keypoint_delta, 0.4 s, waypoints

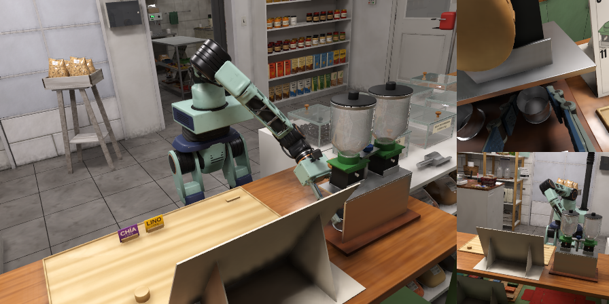R 281 591 846, 40 58 -71, -87 -1 -49, 54. Base. Camera 647, -3 41 91, 100 8 0

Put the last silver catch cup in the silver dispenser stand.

R499501502514498505487498491 B500500500
